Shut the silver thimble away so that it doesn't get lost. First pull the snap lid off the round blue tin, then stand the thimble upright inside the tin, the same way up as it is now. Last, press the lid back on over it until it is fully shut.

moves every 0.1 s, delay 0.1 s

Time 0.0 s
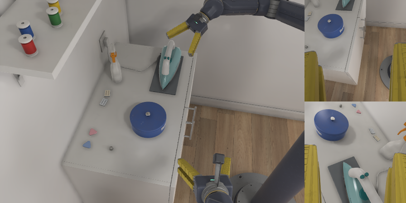C552 R525714498433552447430479568110e646700552 L535699343498554584600500503110e590723257

hold
R499501497 L497502502500499500500
R497502492500502500500 L493504504499498500500
R497502491e496497500 L493504505499498500500
Re499486505
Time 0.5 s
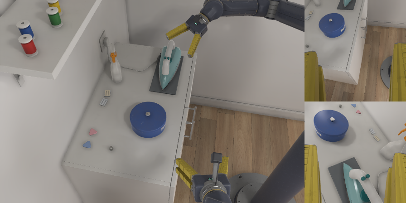C552 R524715496432552447431479569110e646701551 L533700343496555584600500504110e590723257

Re501478508
Re500476508 L500500500
Re500477507
Re499478506
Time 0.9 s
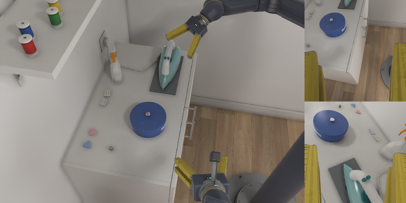C552 R524715495432552448431479569110e645693554 L532700344496555583600500505110e589723258

Re499478505
Re498479505
Re498480504
Re498481503
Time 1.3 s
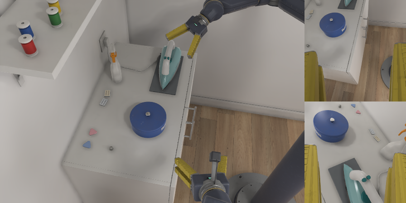C552 R524715495432551448431479569110e645684556 L532700344496555583600500505110e589723258

Re497481503
Re497481502
R500500500e497481502
Re497482501
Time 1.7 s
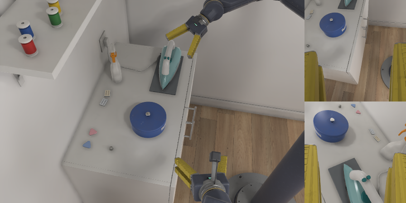C552 R524715495432551448431479569110e644676557 L532700344496555583600500505110e589723258

Re496482501
Re496482501
Re496483500
Re496483500
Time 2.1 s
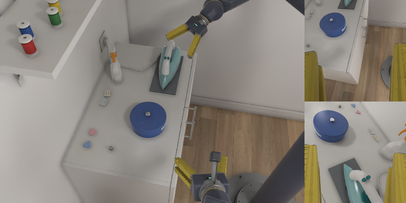C552 R524715495432551448431479569110e643669558 L532700344496555583600500505110e589723258

Re495483499
R500500500e495483499
Re495483499
Re495484498
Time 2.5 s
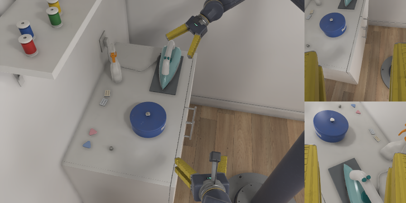C552 R524715495432551448431479569110e641662558 L532700344496555583600500505110e589723258

Re495485498
Re495485498
Re495486498
Re495487498
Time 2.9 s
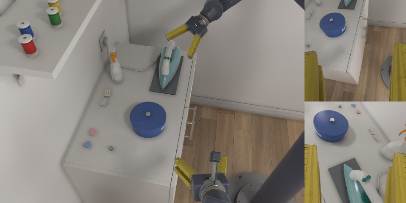C552 R524715495432551448431479569110e639656557 L532700344496555583600500505110e589723258

Re495487498
Re495488497
Re496489498
Re496490498
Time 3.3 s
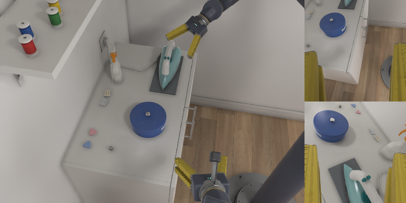C552 R524715495432551448431479569110e638650556 L532700344496555583600500505110e589723258

Re496491498
Re496492498
Re496492498
hold
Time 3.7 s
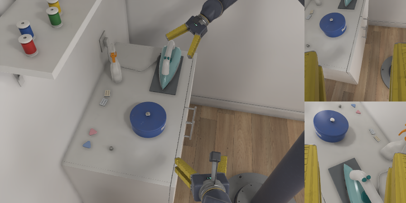C552 R524715495432551448431479569110e636647555 L532700344496555583600500505110e589723258

R498502495499501499460e493493496 L496503503500498499460
R494506482498504498460 L484510510499495499460
R489511468498506498460 L472518518498491498460
R486514458498508498460 L464523523497489498460e483511522
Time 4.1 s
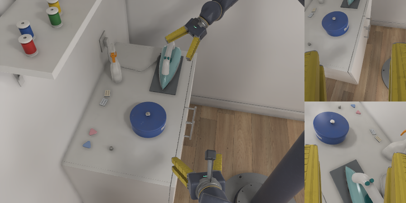C552 R522717490431552449433481572104e632644554 L528703347492556583600499510102e588724259

R485516454498510497460 L461526527496487498460e481513527
R484516451497510497460 L459527527496486498461e481512529
R484515450497510497472e452505473 L458527527496486498500e481511530
R484516452497510497500e454510471 L459526527496486498500e481510531
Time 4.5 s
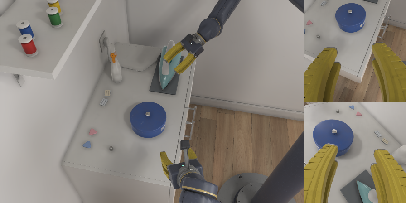C552 R516723471427553457443487581052e614642545 L512713358480560577596496527050e580729270

R484516452497510497500e456516470 L459527528496485498500e481510533
R484516451497510498500e457520468 L459527528496485498500e482510534
R484517453498510498500e459520465 L459527528496486499500e482509536
R482519458498509498500e462520464 L458526527496486499500
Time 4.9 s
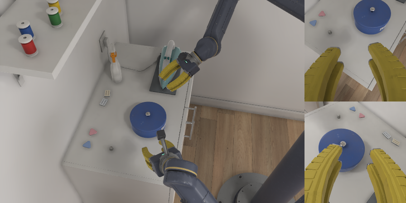C552 R510729453424554464453492588046e595647532 L497723368470565570590495543046e572732283

R481522466497509498500 L459526527496486498500e481499530
R479526475497509498500 L459527528496485498500e478489522
R479528483498508498500 L459527527496485499500e476483518
R480527490498507498500 L459527527496486499500e474481520
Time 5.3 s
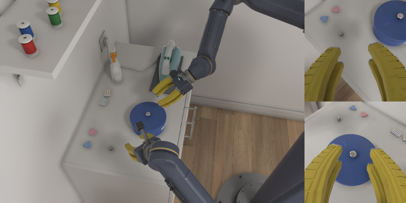C552 R500740438421556474466497594046e581657518 L478736381458570558578496562046e564732296

R483523495498505498500 L460527526496486498500e474479524
R488516498499503499500 L462528525497486498500e475479526
R493509499499502500500 L464530522497487498500e477479527
L468532519497488499500e479480528
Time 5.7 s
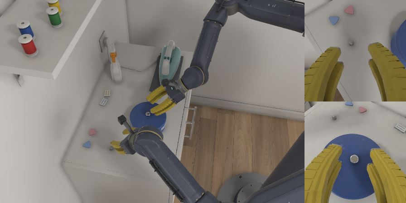C552 R494748436421557478472500596046e575664511 L464746391451574547567497575046e553723306

L472531515497488499500e482482527
R501500500 L477530511497490499500e485484525
L483525508497492499500e489487522
L489518505498494499500e493491515
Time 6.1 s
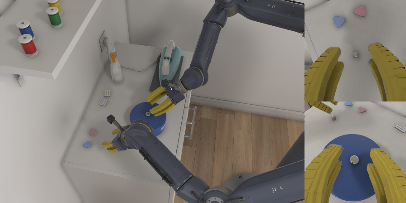C552 R494749435421557478473500596046e575666510 L452758398447577535554499584046e545716317

R500500500 L494510503499496500500e496495509
hold
L499501500
hold
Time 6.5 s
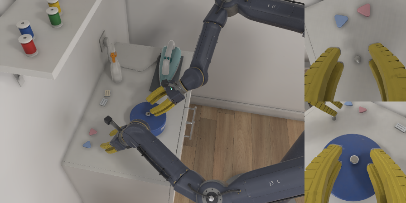C552 R494749436421557478473500596046e575666510 L449763400445578531549500587046e543713322

hold
R498502499500500500487 L499503501500500500487
R496505499 L498507502e499498502
R492511498 L497513502e498497505
R489515498 L496516503e499500508
